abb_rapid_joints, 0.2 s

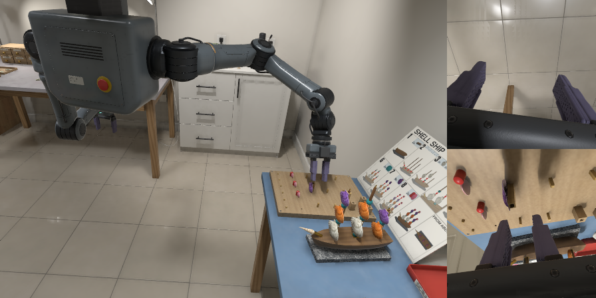R joints 91 33 113 86 46 22 -47, 108 -747 855, -46 -11 -88, 23 -97 1, 31. L joints 0 2 15 99 10 -99 -25, 415 370 710, 0 0 -100, 0 100 0, 94. Torso joints 387. Base. Camera -758 -571 1430, 84 18 -51, 25 -97 6
T_ROB_R: MoveAbsJ [91.0,32.7,112.7,86.2,46.4,22.3,-47.1], vmax, fine, tool0;
T_ROB_R: g_MoveTo 31.0;
T_ROB_L: MoveAbsJ [0.0,1.7,14.9,98.8,9.9,-99.4,-24.7], vmax, fine, tool0;
T_ROB_L: g_MoveTo 94.0;
Set_torso [387.3];
Set_base [0.0,0.0,0.0];

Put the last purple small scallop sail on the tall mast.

T_ROB_R: MoveAbsJ [90.6,30.7,114.7,86.7,45.8,22.6,-44.6], vmax, fine, tool0;
T_ROB_L: MoveAbsJ [-0.1,1.6,15.0,98.9,9.9,-99.4,-24.7], vmax, fine, tool0;
